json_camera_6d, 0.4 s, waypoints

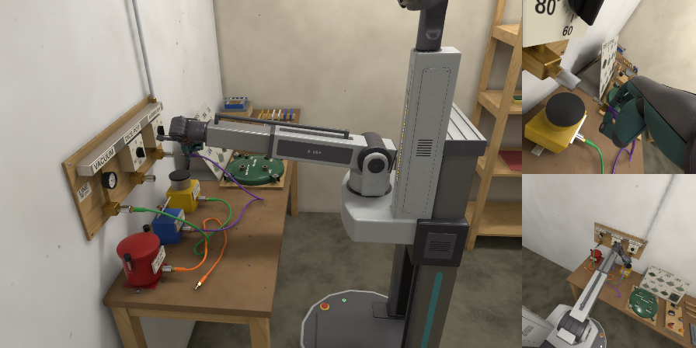R -284 -66 1579, 2 80 60, 12 -59 79, 0, tips 18 36 103, 19 59 104, 7 33 70, -8 28 64, -17 31 56. Base. Camera 925, -6 -88 -48
{"arm": {"position": [-0.284, -0.066, 1.579], "rotation": [-0.992, -0.057, 0.111, 0.123, -0.595, 0.794], "gripper": 0.000, "thumb": [0.018, 0.036, 0.103], "index": [0.019, 0.059, 0.104], "middle": [0.007, 0.033, 0.070], "ring": [-0.008, 0.028, 0.064], "little": [-0.017, 0.031, 0.056]}, "base": [0.000, 0.000, 0.000]}

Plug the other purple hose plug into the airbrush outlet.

{"arm": {"position": [-0.306, -0.066, 1.583], "rotation": [-0.992, -0.061, 0.110, 0.125, -0.598, 0.792], "gripper": 0.000, "thumb": [0.018, 0.044, 0.098], "index": [0.021, 0.050, 0.098], "middle": [0.007, 0.033, 0.070], "ring": [-0.008, 0.028, 0.064], "little": [-0.017, 0.031, 0.057]}, "base": [0.000, 0.000, 0.000]}
